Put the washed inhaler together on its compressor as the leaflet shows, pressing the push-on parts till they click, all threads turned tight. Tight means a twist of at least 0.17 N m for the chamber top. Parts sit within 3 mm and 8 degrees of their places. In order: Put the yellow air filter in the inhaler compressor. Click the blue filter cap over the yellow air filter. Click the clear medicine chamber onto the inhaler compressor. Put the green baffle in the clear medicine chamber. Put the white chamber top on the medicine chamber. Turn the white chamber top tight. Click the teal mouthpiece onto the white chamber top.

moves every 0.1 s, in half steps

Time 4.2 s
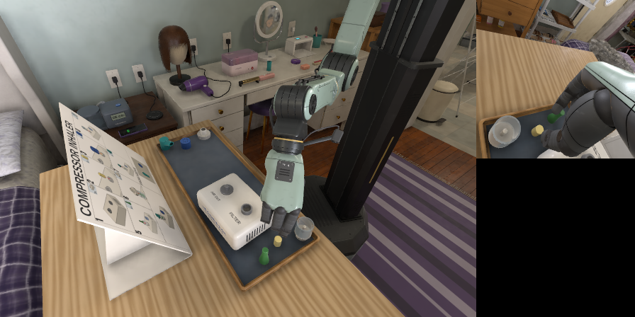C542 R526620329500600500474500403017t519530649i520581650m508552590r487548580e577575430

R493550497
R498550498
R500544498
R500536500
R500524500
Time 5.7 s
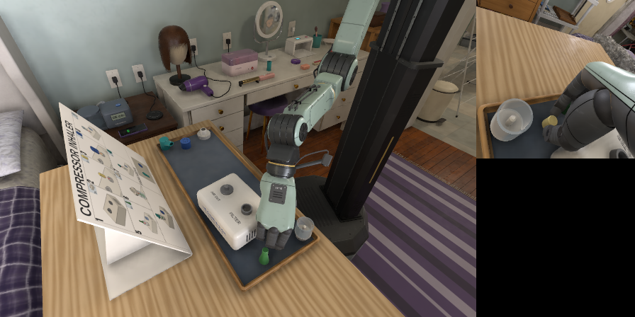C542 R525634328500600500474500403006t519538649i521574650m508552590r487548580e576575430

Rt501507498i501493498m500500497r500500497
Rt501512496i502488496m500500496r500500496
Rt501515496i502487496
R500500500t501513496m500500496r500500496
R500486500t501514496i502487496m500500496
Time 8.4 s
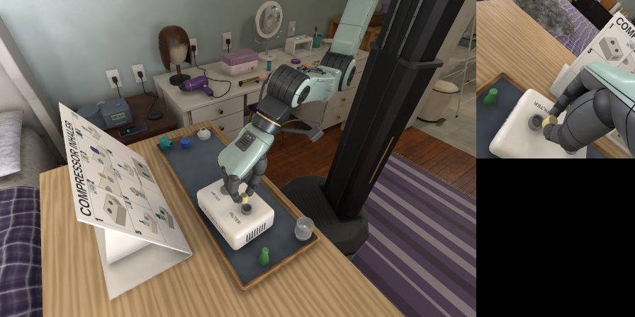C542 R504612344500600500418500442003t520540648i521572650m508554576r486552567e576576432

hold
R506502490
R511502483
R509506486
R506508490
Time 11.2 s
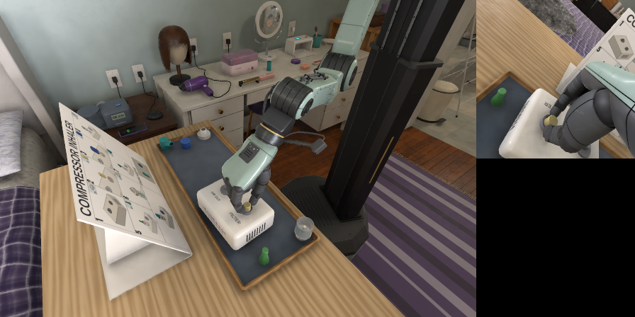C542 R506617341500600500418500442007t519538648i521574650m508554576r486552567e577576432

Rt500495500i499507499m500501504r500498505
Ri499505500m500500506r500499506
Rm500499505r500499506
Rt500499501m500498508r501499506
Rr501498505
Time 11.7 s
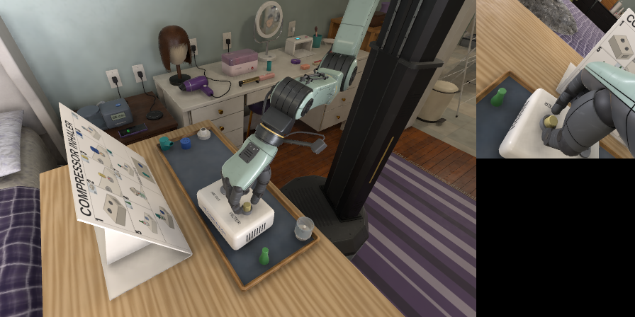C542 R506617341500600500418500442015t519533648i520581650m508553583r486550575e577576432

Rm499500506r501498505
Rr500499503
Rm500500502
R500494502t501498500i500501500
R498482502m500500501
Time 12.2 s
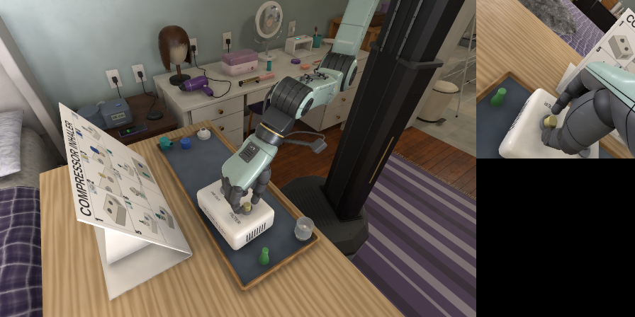C542 R506616341500600500418500442015t519532649i520581650m508552589r487549580e577576432

R493472514500502498500t500497500i499502500
R482466531498504498500i500502500
R469478556493510495500t500498500i500502500
R458498581486522491500t500498500i500502500
R450514599479530488500i499502500
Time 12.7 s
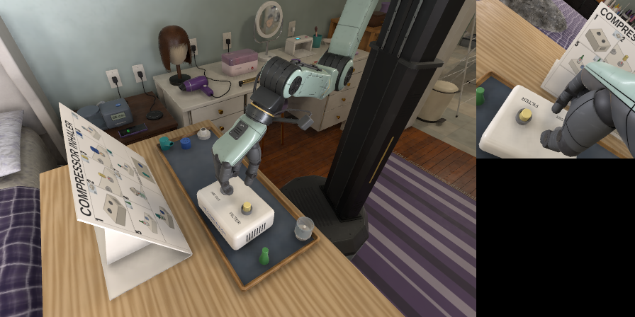C542 R501610350502600495415499447019t519529649i520583650m508553590r487549580e576578438

R446516608475536487500t500497500i499503500
R447516612475538489500
R447516612474538491500t500497500i500503500
R446516610472538494500i500501500
R448516610472536496500t500497500i500503500
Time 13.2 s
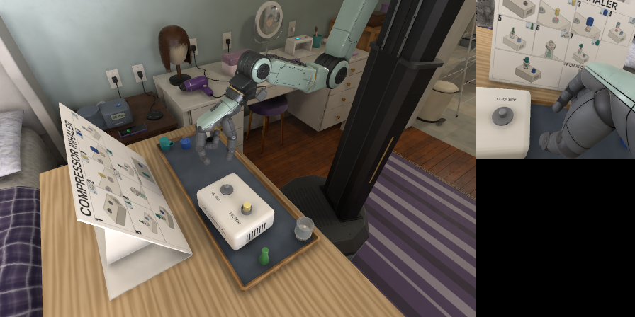C542 R486613379506595469402500480024t519526649i520586650m508553590r487549580e580584456

R449516612471536498500t500498500i499502500
R449516612471538500500t500497500i499504500
R450518609472538502500i500501500
R452518607472538504500t500498500i500502500
R456520600475536506500
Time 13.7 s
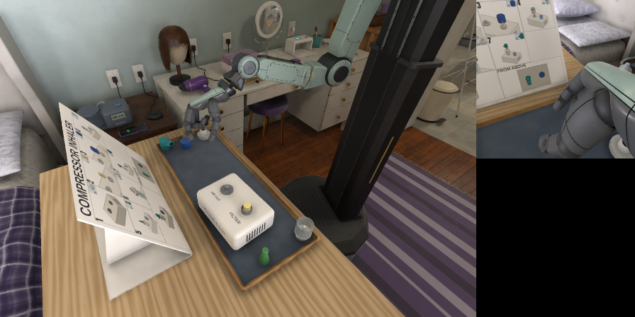C542 R470616411490580441402501518030t519523649i520590650m508553590r487549580e588587467

R460524591479532507500
R466528577481528508500
R470536562485522507500
R476538548491516504500
R481536537497510503500
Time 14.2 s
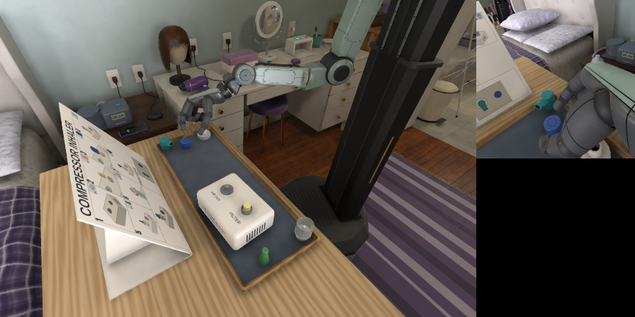C542 R460623431471569433408501540030t519522649i519591650m508553590r487549580e591588471

R487530525
R490524519
R494514511
R499508504
hold
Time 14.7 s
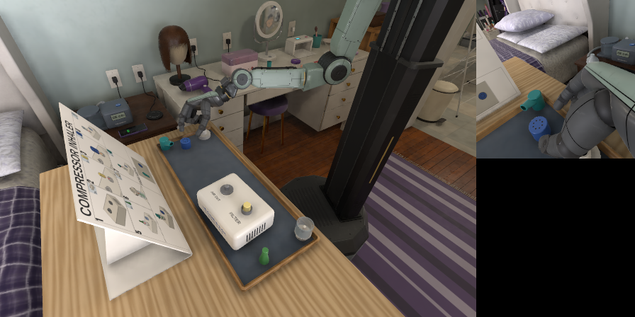C542 R458628435470568433409500542030t519522649i519591650m508553590r487549580e590588471

hold
hold
R496512491
R489520480
R486526472
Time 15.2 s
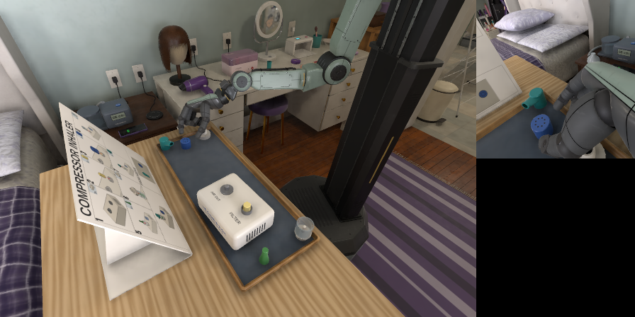C542 R457630433470568434409500542030t519522649i519591650m508553590r487549580e588588471

R486524472
R491520477
R495514485
R496508493
hold
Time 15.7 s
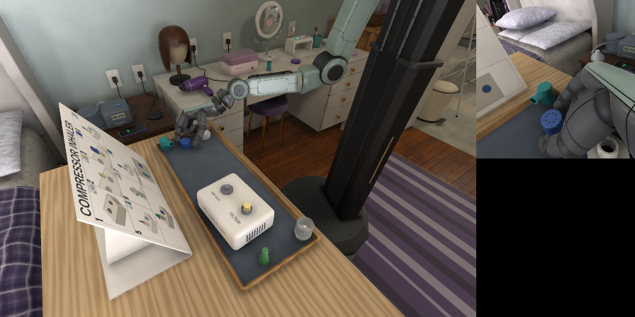C542 R454634428469568434409500542030t519522649i519591650m508553590r487549580e585587470

hold
Rt500503500i500497500
Rt500507500i500494500
Rt500510500i500491500
Rt500511500i501489500
Rt501504499i501495499
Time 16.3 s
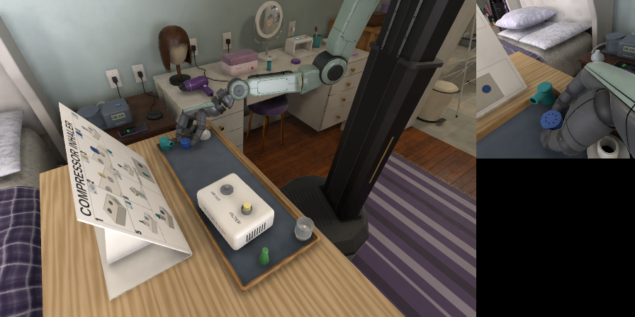C542 R454635428469568434409500542017t519531649i520583651m508552589r487549580e585587470

Rt502515496i503483496m500500498r500500498
Rt503530489i505470489m500500496r500500496
Rt504539485i506463485
R500500500m500500496r500500496
R500486500t504538485i506462484m500500496r500500497
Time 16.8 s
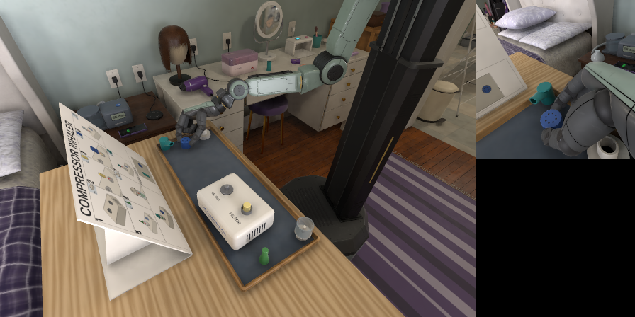C542 R454634428469568434409500542014t519533648i522581650m508553585r487549576e585587470

R502470498m500500496r500500497
R508452488m500500496r500501497
R517440476500498500500
R531430456500496500500t505536486i506464485m500500496r500501497
R544426439500494500500
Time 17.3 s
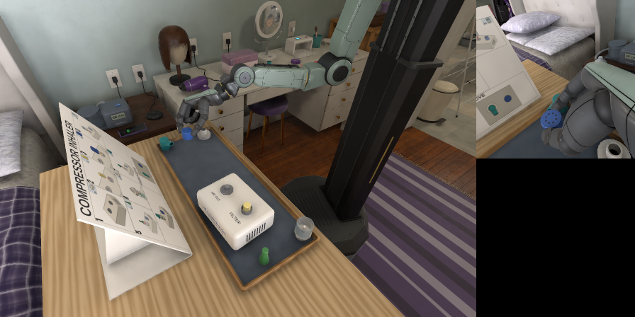C542 R460618421470569433409500541014t519533648i524581650m508553579r487550571e589588469

R553430425500492500500t505535487i505465486m500500497r500501497
R559438415498492500500m500501498
R565456406498492500500
R570474401500490498500t507535487m500501499r500501499
R572490398500490498500
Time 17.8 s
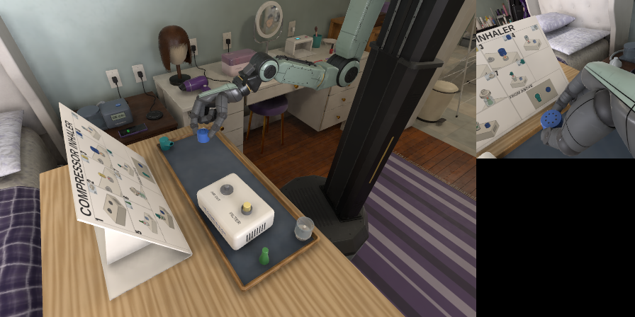C542 R478604396475569432406500535015t521533648i520580650m508554576r487551568e595588468

R572500398498492500500
R572504398498492500500
R570506401500490500500
R566508408500492498500t502535487i506466487
R560512417498492498500
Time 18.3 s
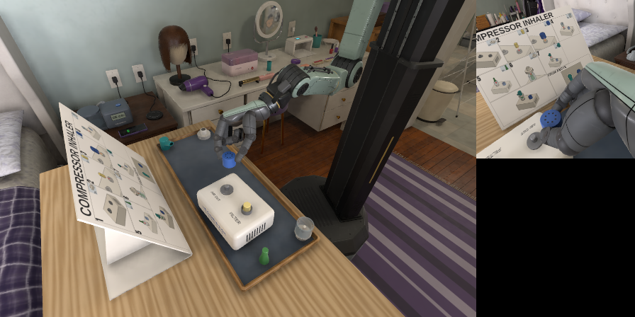C542 R497605370479568430404500529015t522533648i521580650m508554576r487552568e598588465

R552514427
R544514437500494500500
R536514449
R530512459
R522510471
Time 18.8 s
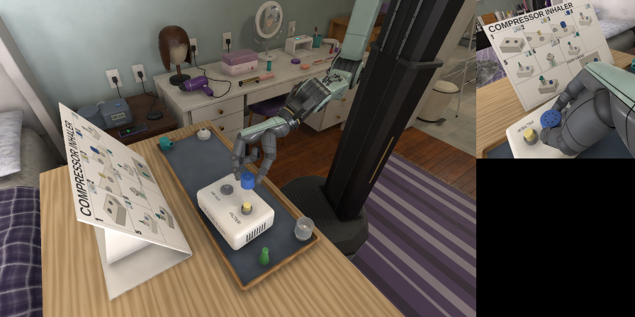C542 R508608355481568430403499526015t522533648i521580650m508554576r487552568e597588461

R514506481
R508504490
hold
hold
Rt501535487
R500504498
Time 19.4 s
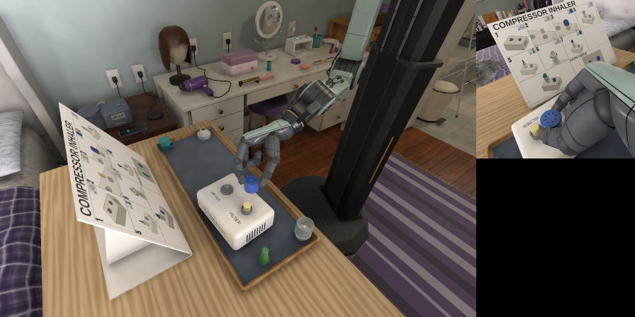C542 R509609353481568429403500526015t521533648i521580650m508554576r487552568e597588459

R497504488
R495502477
R492502465
R489506459
R490512465
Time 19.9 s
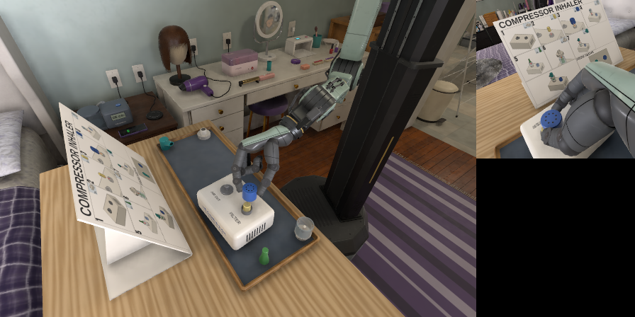C542 R508609347481568429403500525015t520533648i521580650m508554576r487552568e594586454

R494516475
R497518488
R500516498
R500510502
hold
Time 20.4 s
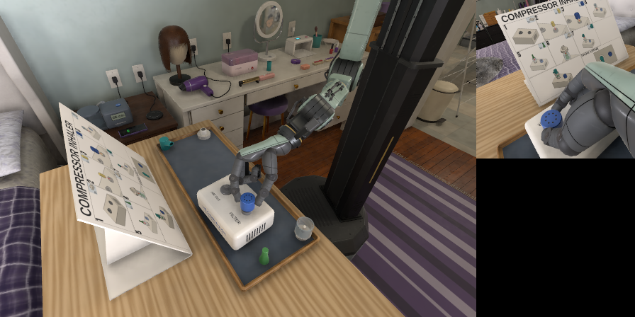C542 R507613342481568429403500525015t520533648i521580650m508554576r487552568e592586451

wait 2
R500502498
hold
R500506500
R500512500
R500514500
R500512500
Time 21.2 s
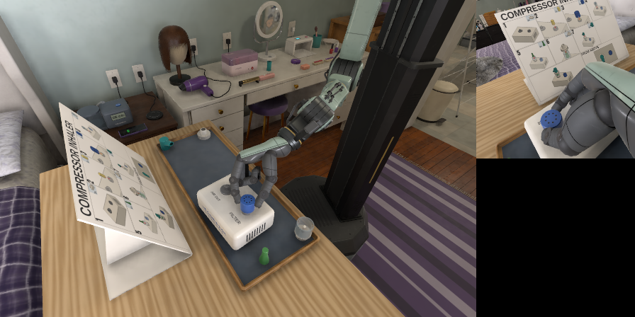C542 R507614342481568429403500525015t520533648i521580650m508554576r487552568e592586451

R500512500
R500514500
R500516500
R500514500
R500512502
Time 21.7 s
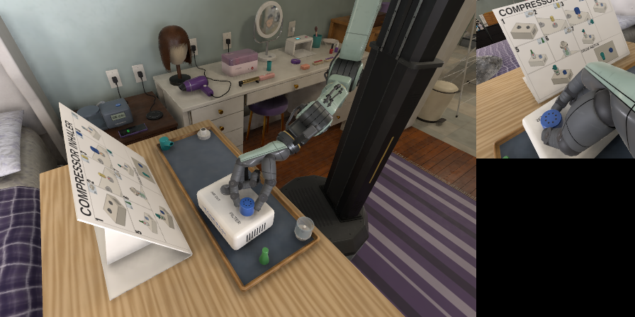C542 R506617342481568429403500525015t520533648i521581650m508554576r487552568e592586451

R502514502
R502518500
R500522500
R500524500
R502528502
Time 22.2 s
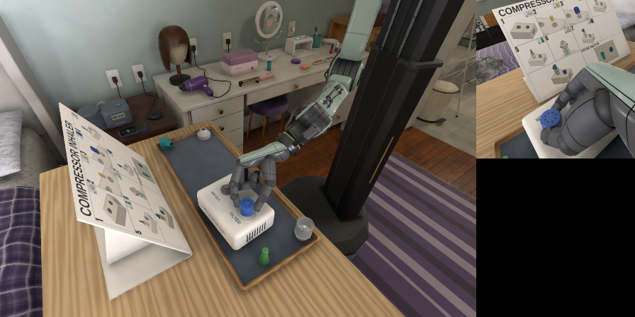C542 R506618342481567429403499525015t521533648i522581650m508554576r487552568e592586451

R502532500
R502536500t502535487i505464486
R500504498502500498500t502536486i505463485
hold
R500508498
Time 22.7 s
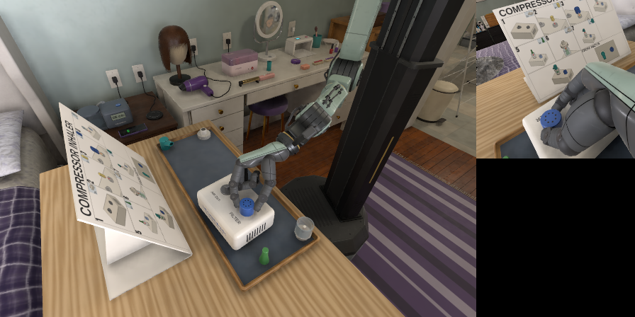C542 R506618342481567428403499525015t521533648i521581650m508554576r487552568e592586451

hold
hold
hold
R500504498500500500500
hold
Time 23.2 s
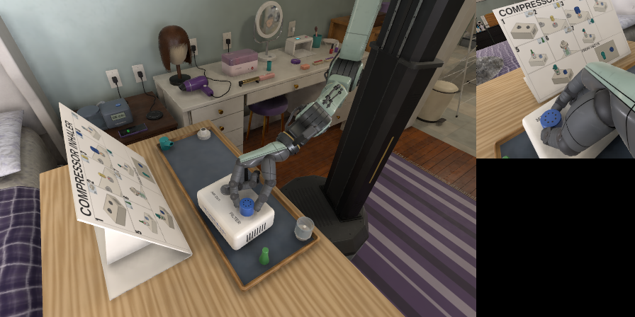C542 R506618342481567428403500525015t521533648i521581650m508554576r487552568e592586451

hold
hold
R500502500
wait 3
Rt503530490i504470490
Rt501512497i501488497
Rt500499500i501500500
Ri501500500
Rt500499500i500501500
hold
Rt500498500i500502500
Rt499493500i499506500m500499503r500499503
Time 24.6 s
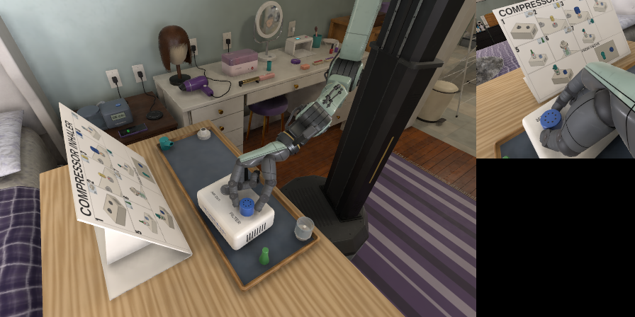C542 R506617342481567428403500525020t521530649i521584650m508554576r487552568e593586452

Rt499492500i499507500m500499508r500499506
Rt499495500i499504500m500498509r500499506
Ri499500500m500499508r500499507
Rt500501500m500500506r500499506
Ri500498500r500498505
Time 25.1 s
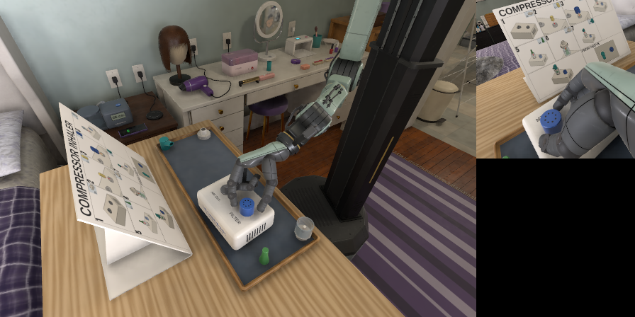C542 R506618342481567428403500525027t520524649i520589650m508552587r487549578e593586452

hold
Rm500501502
Rt500499500i500501500
R500492502502500500500m500500501
R506480507
R520474518500498498500t500498500i500502500
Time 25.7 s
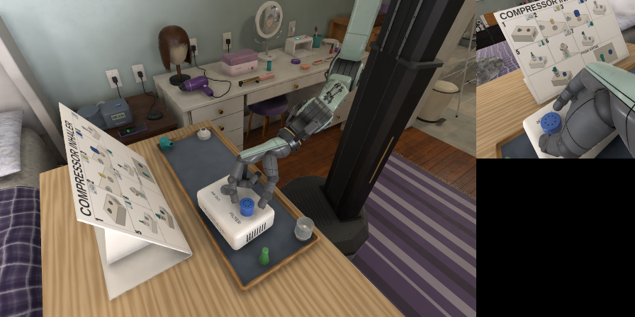C542 R507615343481568429403500525028t520524649i520589650m508552590r487548579e593586452

R535476531498494500500i500501500
R558494543494486501500t500497500i500503500
R578516548490480502500t500499500i499500500
R587530540490480502500t500497500i500503500
R585536524490480500500t500499500i500501500
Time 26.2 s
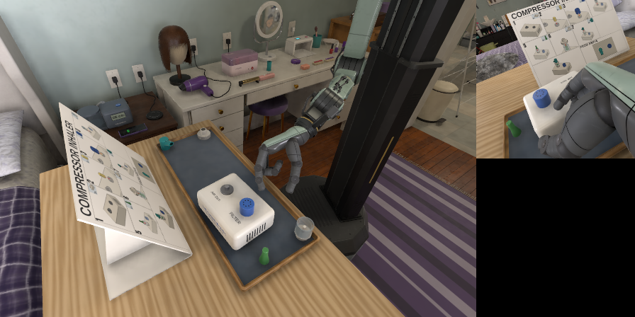C542 R527616354491563423401500511032t520521649i520592650m508552590r487548579e604589470

R575538508492482500500t500497500i500502500
R565538496492484500500
R545534482494488499500
R527530474496492499500
R515522474
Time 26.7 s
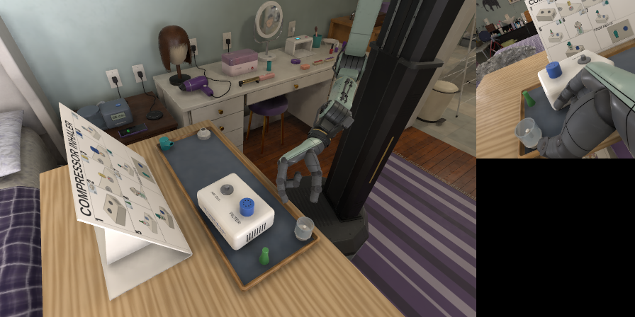C542 R540624350500559419400500500035t520519649i520593650m508552590r487548579e608589477

R510516481
R506510489
hold
hold
R499506488
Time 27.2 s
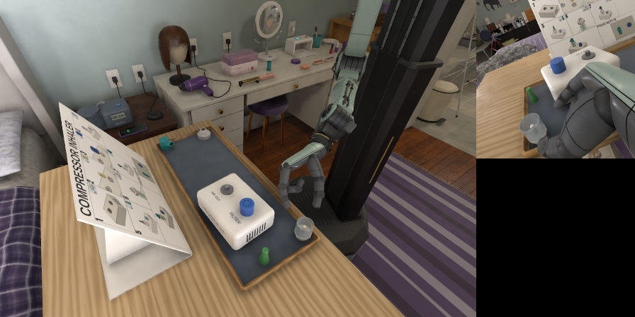C542 R541625348500559419400500500035t520519649i520593650m508552590r487548579e607589475

R500510471
R501514457
R500520451
R499526457
R500530471
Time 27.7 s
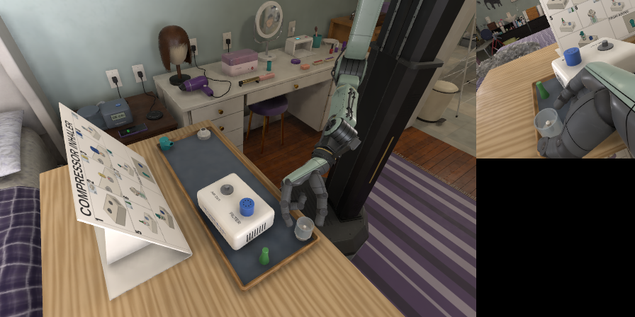C542 R541630337501559419400500500035t520519649i520593650m508552590r487548579e603589466

R501526484
R500518492
R502512498
hold
R500502500
hold
Rt500503500i500497500
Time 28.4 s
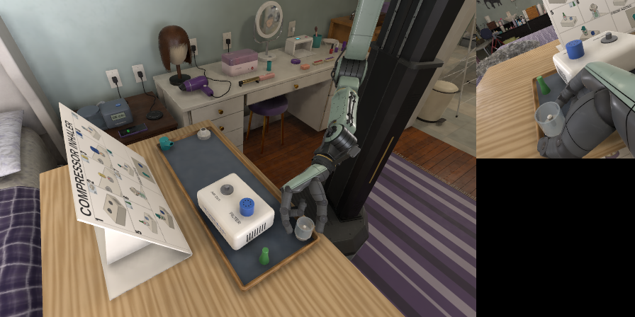C542 R541633335501559419400500500035t520519649i520593650m508552590r487548579e602588463

Rt500506500i500494500
Rt500509500i500491500
Rt500511500i501489500
Rt500509500i500494500
Rt500498500
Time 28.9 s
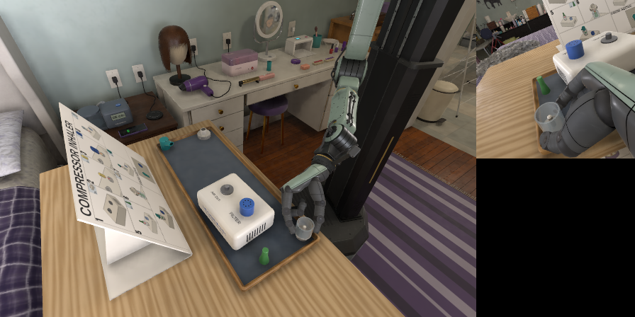C542 R541633335501559419400500500022t520528649i520585651m508552590r487548579e602588463

Rt501512497i502484496m500500498r500500499
Rt502526492i505469490m500499496r500500496
R500500500t504539486i507462484
R500488500m500500496r500500496
R498474500t504540486i507461484m500500496r500500497
